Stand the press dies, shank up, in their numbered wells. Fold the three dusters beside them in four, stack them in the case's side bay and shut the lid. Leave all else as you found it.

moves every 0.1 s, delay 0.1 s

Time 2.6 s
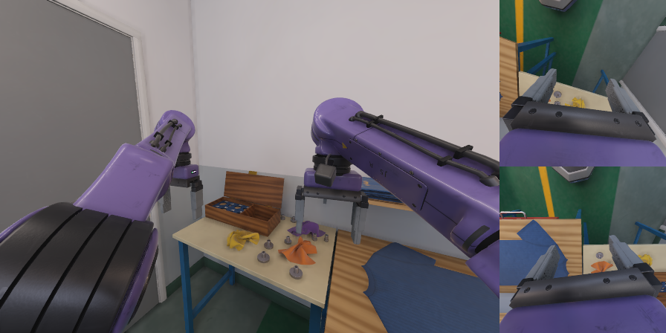C509 R540547330500600500406500535094e555532258 L455548357500600500406500535094e468523279 E520510

hold
E496510
E484534
E469568
E454600
E445621
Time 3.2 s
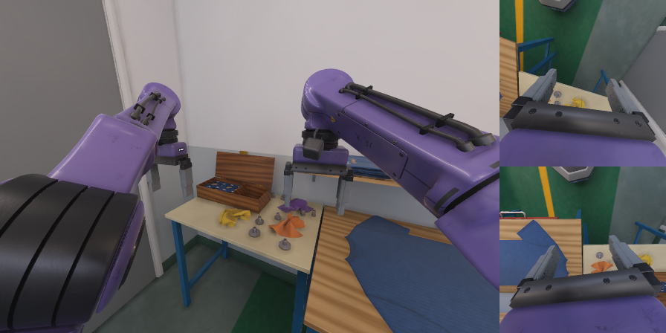C519 R532543333500600500404500528094e552528262 L446544353500600500404500528094e465520277 E516519

E443626
E449612
E462582
hold
hold
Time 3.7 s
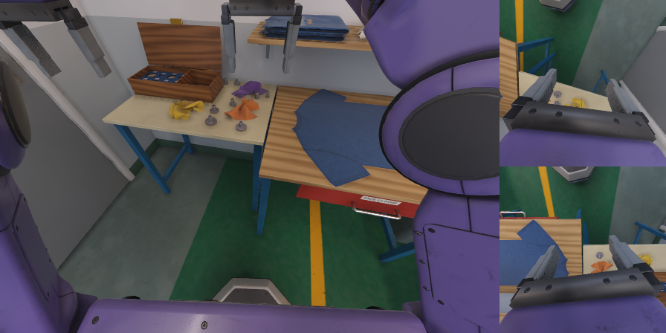C551 R504532343500600500400500502094e542517280 L415533340500600500400500502094e453508272 E501552

hold
hold
hold
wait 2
R500498500 L500498500
R500493500e500493500 L500493500e500493500
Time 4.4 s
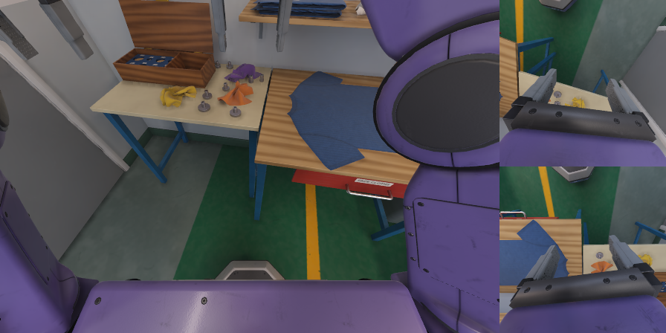C554 R502531344500600500400500500094e541516281 L413532339500600500400500500094e452507271 E500554

R500485500e500484499 L500485500e500485500
R500476500e499478501 L500476500e500477500
R500469499e496480505 L500469499e497474500
R500469500e496480505 L500469499e497474500
R500472500e498478503 L500472500e498474499
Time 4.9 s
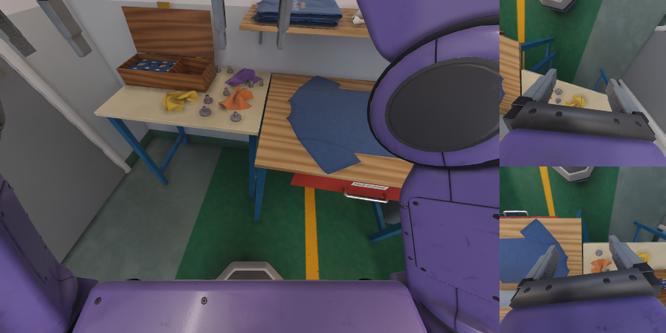C554 R502530344500600500400500500094e540518282 L413531339500600500400500500094e451509272 E500554

R500475500e499477502 L500475500e499475500
R500477500e500476500 L500477500e500476500
R500477500e500476500 L500477500e501476500
R500477500e501475499 L500477500e501476500
R500479500e503471496 L500480500e503476500
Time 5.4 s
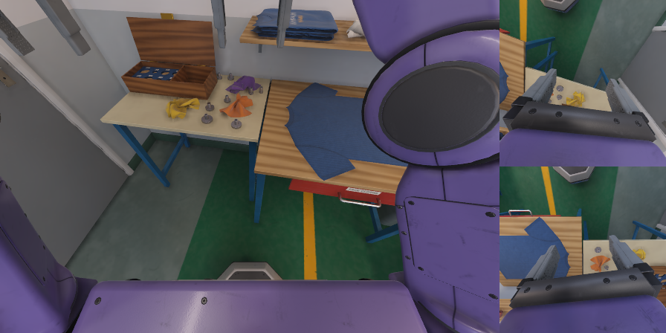C554 R501530344500600500400500500094e539519283 L413531339500600500400500500094e451508271 E500554

R500487500e504475494 L500487500e505482500
Re503485496
hold
hold
hold
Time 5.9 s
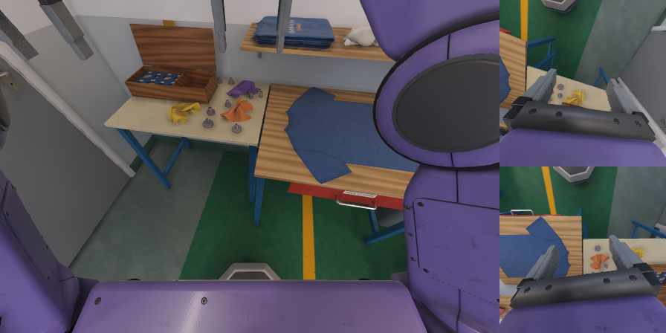C554 R501531344500600500400500500094e541516281 L413532339500600500400500500094e452507272 E500554

R500499500
hold
hold
Re505500503
hold
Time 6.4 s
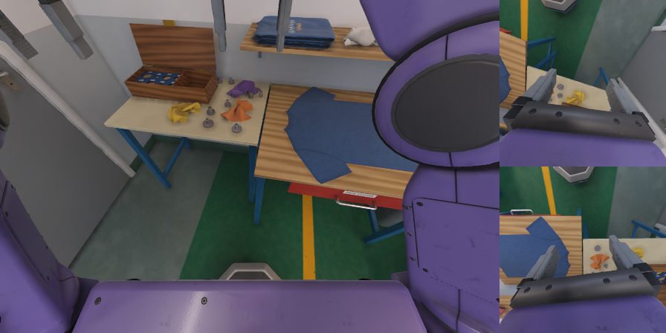C554 R501531344500600500400500500094e541516282 L413532339500600500400500500094e452508272 E500554

Re509502507
hold
hold
hold
hold
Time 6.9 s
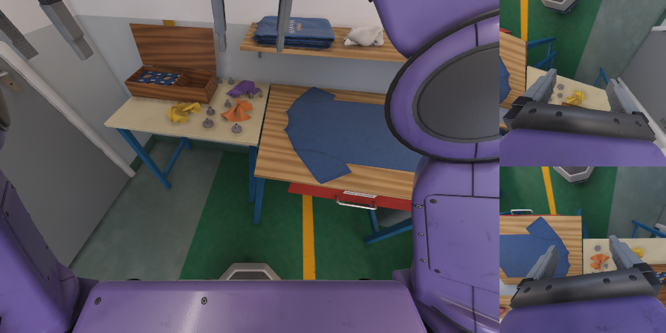C554 R502531344500600500400500500094e543517283 L413532339500600500400500500094e452508271 E500554

B500500501
B500500505
B500500513
B500500522
L499500499 B500500530
R498500499 B500500537
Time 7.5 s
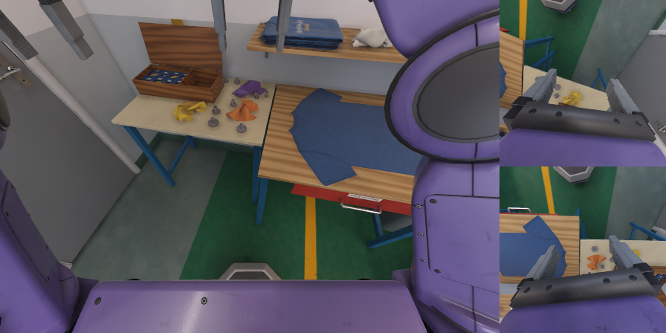C554 R501531344500600500400500500094e543517283 L413532339500600500400500500094e452508272 E500554

L499500499 B500500544
B500500551
R499499500 L499500499 B500500558
B500500564
B500500569
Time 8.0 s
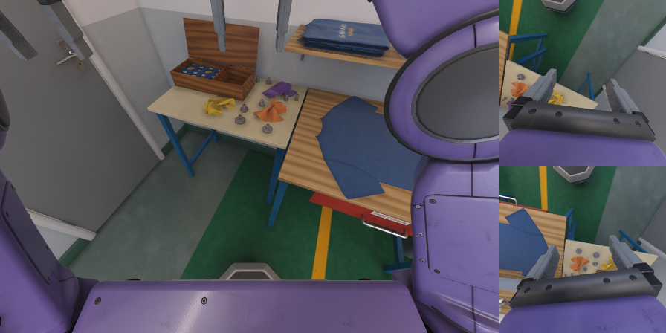C554 R501531344500600500400500500094e544517282 L413533339500600500400500500094e453507272 E500554

R499500499 B500500574
L500499499 B500500578
L500499499 B500500581
B500500583
B500500585
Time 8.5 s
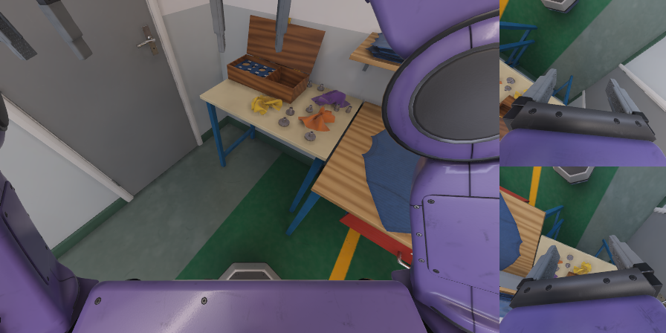C554 R501531344500600500400500500094e545517282 L412532339500600500400500500094e454507273 E500554

B500500586
B500500586
B500500586
B500500584
B500500582
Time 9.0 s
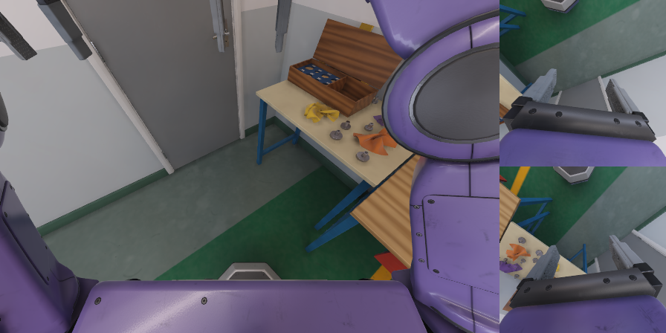C554 R501531344500600500400500500094e545517282 L412533339500600500400500500094e454507273 E500554

B500500578
B500500575
B500500570
B500500565
B500500558
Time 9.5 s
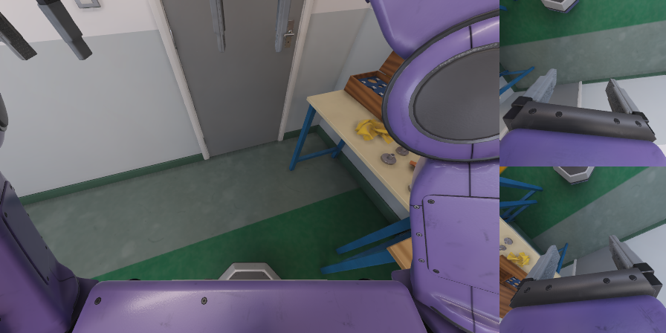C554 R501531344500600500400500500094e543517283 L412533339500600500400500500094e452507271 E500554

B500500552
B500500545
R502500500 B500500538
L502500500 B500500531
B500500523
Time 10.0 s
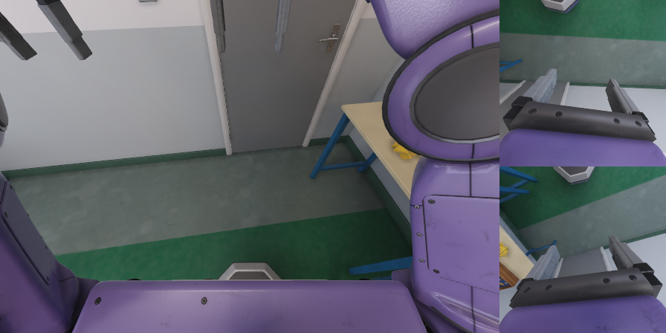C554 R501531344500600500400500500094e544517283 L412532339500600500400500500094e453507272 E500554

B500500515
R502500500 L502499501
B502500499
L501500501 B507500494
R500500501 B514500490
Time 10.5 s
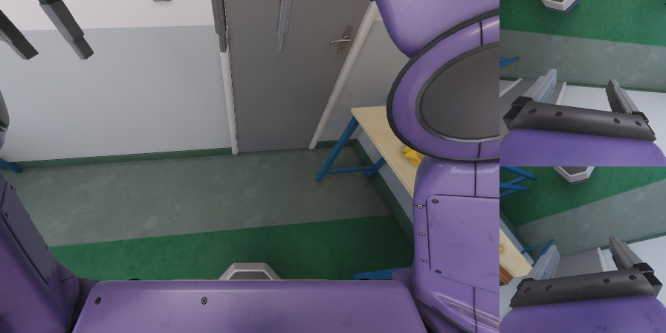C554 R502531344500600500400500500094e543517284 L413532339500600500400500500094e452507271 E500554

B520500486
B525500482
B531499478
R502500500 B536499474
L502499501 B541499471
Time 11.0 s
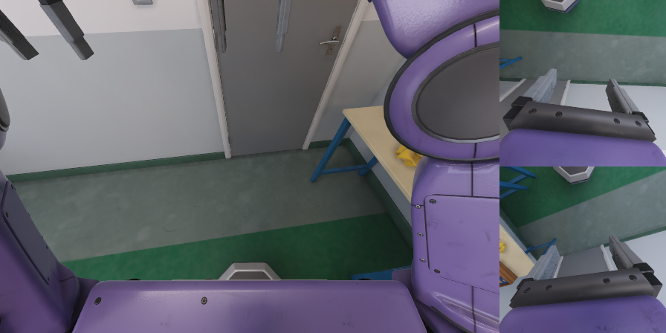C554 R501531344500600500400500500094e543517282 L413533339500600500400500500094e452508269 E500554

B546499469
B551498465
B555498461
R501501502 B559498459
L502500501 B563498457
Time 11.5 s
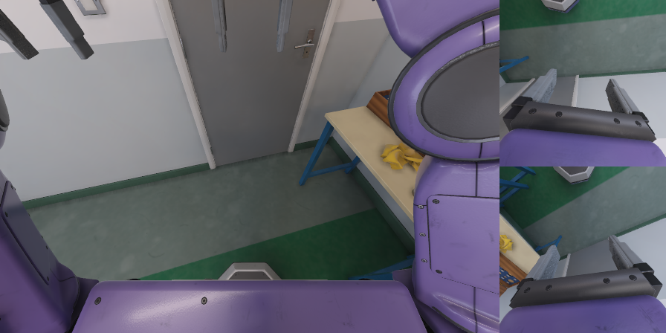C554 R502531344500600500400500500094e543517281 L413532339500600500400500500094e452507268 E500554

B566497454
B569497452
B571497451
B573496450
B575496448
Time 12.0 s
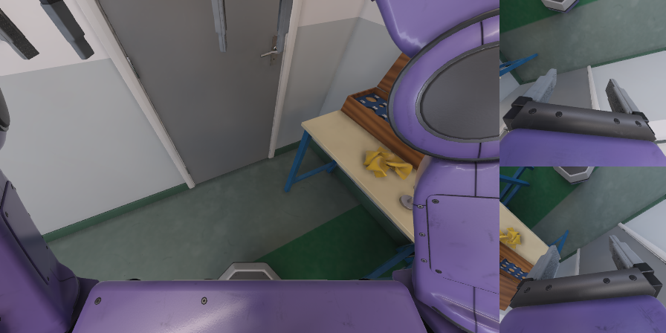C554 R502531344500600500400500500094e543517280 L413533339500600500400500500094e452508267 E500554

B576496449
B576496449
B576496447
B577496448
B576496448
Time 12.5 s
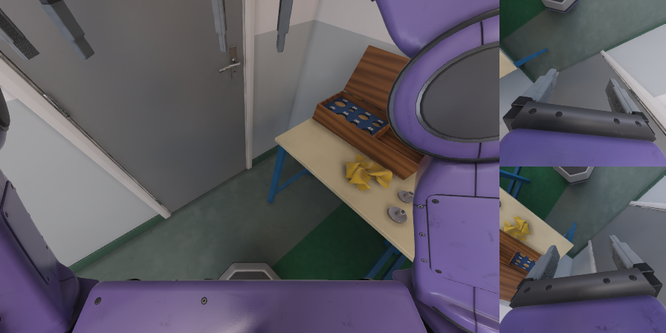C554 R502531344500600500400500500094e543517280 L413533339500600500400500500094e452508266 E500554

B574496449
B572496451
B571496453
B569497454
B565497456
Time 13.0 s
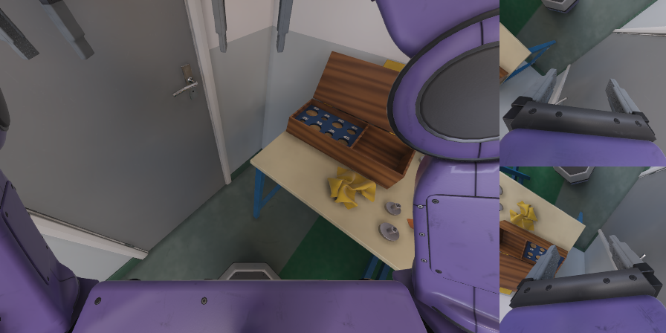C554 R502531344500600500400500500094e543517280 L413532339500600500400500500094e452508267 E500554

B561497458
B558497460
B554498464
B550498467
B545498470
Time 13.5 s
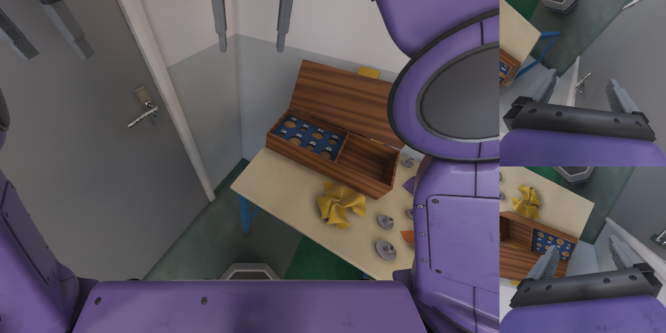C554 R502531344500600500400500500094e543517281 L413533339500600500400500500094e452507268 E500554

B540498473
B534499478
B529499483
R499499497 L499499497 B524499486
B518499489
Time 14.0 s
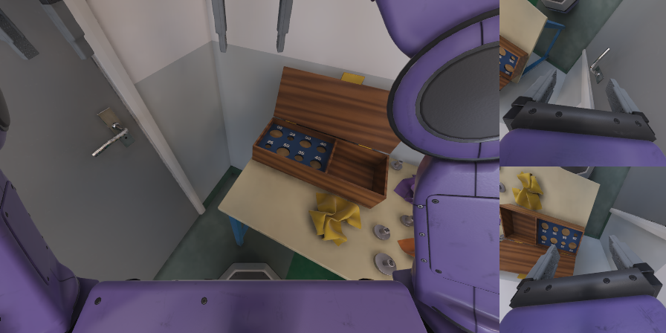C554 R502531344500600500400500500094e543517283 L413533339500600500400500500094e452507271 E500554

R499499499 B512499494
B506499497
hold
hold
hold
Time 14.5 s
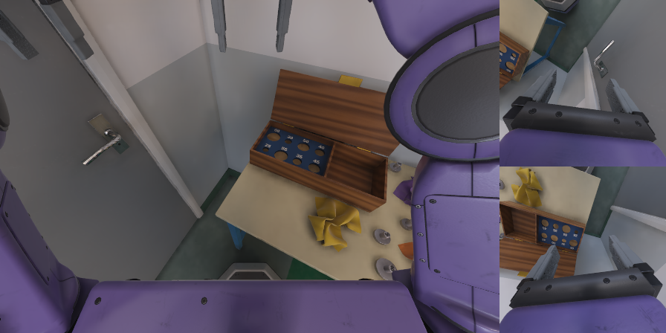C554 R501531344500600500400500500094e543517283 L413533339500600500400500500094e452507271 E500554

hold
hold
hold
hold
hold
